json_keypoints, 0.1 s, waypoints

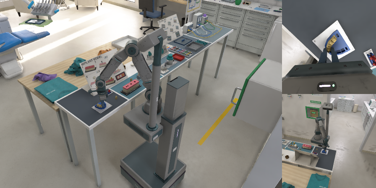R 349 272 39, 0 0 -100, 89 -45 0, 14. Base. Camera -816 1036 1179, 56 -57 -60, -70 -71 3
{"arm": {"points": [349.5, 272.0, 158.9, 334.4, 279.3, 38.9, 364.3, 264.0, 38.9]}, "base": [0.0, 0.0, 0.000]}

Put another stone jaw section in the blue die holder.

{"arm": {"points": [349.8, 271.8, 155.0, 340.3, 275.8, 35.1, 358.1, 266.7, 35.0]}}
